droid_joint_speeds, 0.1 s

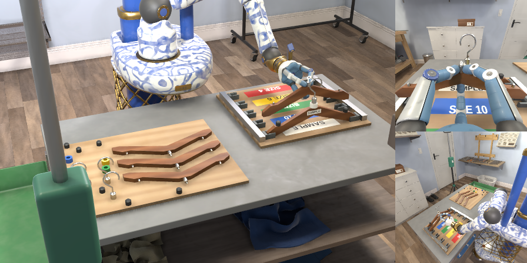R joints -106 76 -40 106 96 -53 115, 439 394 126, 100 1 1, 1 -86 -51, 23, tips 0 -12 146, 11 6 146, -30 17 146. Torso joints 480. Base. Camera 1868 -476 921, -82 28 -51, 33 94 -2

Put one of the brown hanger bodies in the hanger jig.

[-0.05, 0.09, -0.05, 0.09, -0.01, 0.05, 0.11, 0.94, 0.000, 0.000, 0.000, 0.000, 0.000, 0.000, 0.000, 0.000, 0.000, 0.000, 0.000, 0.000, 0.00]
